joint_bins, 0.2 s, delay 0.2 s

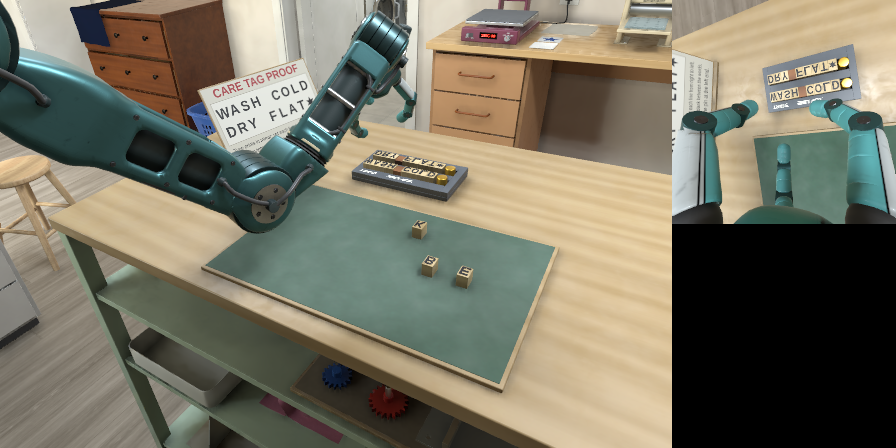R joints 21 39 91 53 -83 123, 667 -84 167, 49 15 -86, -57 -70 -44, 69, tips 0 -43 152, 37 21 152, -37 21 152. Torso joints 659. Base. Camera -90 -481 494, 69 46 -55, 52 -85 -6

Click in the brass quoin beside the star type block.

done
